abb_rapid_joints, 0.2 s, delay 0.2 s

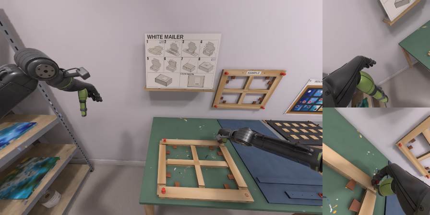R joints 84 59 -108 90 45 -38 58, 582 -351 40, 12 -8 -99, 99 0 12, 0, tips 12 43 123, 24 53 124, 7 61 127, -10 43 56, -22 42 51. L joints 94 64 -61 102 76 -91 35, 499 332 338, 1 0 -100, -100 0 -1, 96, tips 15 12 123, 21 -106 124, 4 -106 125, -13 -107 122, -28 -104 102. Torso joints 400. Base. Camera 105 7 590, 84 4 -54, 5 -100 0
T_ROB_R: MoveAbsJ [84.3,58.8,-107.8,89.7,44.7,-38.0,57.9], vmax, fine, tool0;
T_ROB_R: g_MoveTo 0.0;
T_ROB_R: Set_thumb [12.0,43.5,122.7];
T_ROB_R: Set_index [23.9,53.1,124.3];
T_ROB_R: Set_middle [6.9,61.4,126.9];
T_ROB_R: Set_ring [-10.5,43.2,55.7];
T_ROB_R: Set_little [-22.0,42.0,50.9];
T_ROB_L: MoveAbsJ [94.0,63.6,-61.5,102.1,75.6,-90.8,34.6], vmax, fine, tool0;
T_ROB_L: g_MoveTo 96.0;
T_ROB_L: Set_thumb [15.0,12.0,123.1];
T_ROB_L: Set_index [21.1,-105.7,124.2];
T_ROB_L: Set_middle [4.0,-106.2,125.3];
T_ROB_L: Set_ring [-12.5,-106.9,121.5];
T_ROB_L: Set_little [-28.1,-104.4,102.2];
Set_torso [400.1];
Set_base [0.0,0.0,0.0];

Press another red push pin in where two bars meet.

T_ROB_R: MoveAbsJ [85.0,59.2,-107.9,90.1,47.1,-38.9,55.8], vmax, fine, tool0;
T_ROB_R: Set_thumb [16.7,54.1,119.3];
T_ROB_R: Set_index [22.3,48.6,122.9];
T_ROB_R: Set_middle [6.1,48.4,121.9];
T_ROB_R: Set_ring [-10.7,43.5,55.5];
T_ROB_R: Set_little [-21.6,41.9,50.9];
T_ROB_L: MoveAbsJ [94.0,63.7,-61.4,102.2,75.8,-90.8,34.5], vmax, fine, tool0;
Set_base [0.1,0.0,0.0];
